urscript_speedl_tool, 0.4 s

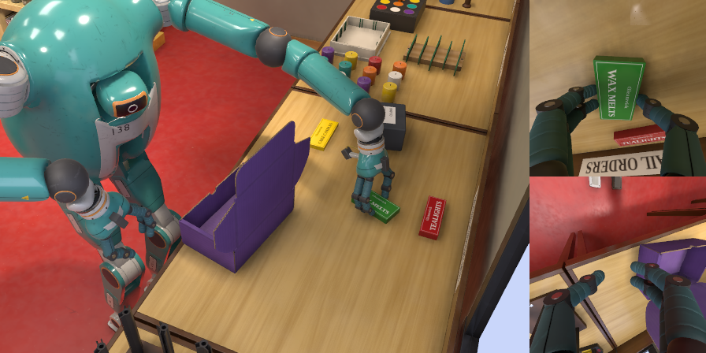R -260 810 683, 30 93 23, 50 -36 79, 36, tips 0 -27 145, 12 26 147, -12 25 146. L 262 912 890, 18 97 -17, 71 -1 70, 52, tips 0 34 145, 12 -35 146, -12 -35 147. Base. Camera 933, 0 68 73, 100 1 0

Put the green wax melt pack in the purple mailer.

speedl(in_tool([0.000, 0.000, 0.000, 0.00, 0.00, 0.00]), a=5) # right
rq_move(182) # right
set_thumb([0.000, 0.000, 0.000]) # right
set_index([0.000, 0.000, 0.000]) # right
set_middle([0.000, 0.000, 0.000]) # right
speedl(in_tool([-0.011, 0.000, -0.040, 0.00, 0.00, 0.00]), a=5) # left
rq_move(181) # left
set_thumb([0.000, -0.004, -0.001]) # left
set_index([0.000, 0.010, -0.002]) # left
set_middle([0.000, 0.008, -0.001]) # left
set_base([0.000, 0.000, 0.000])
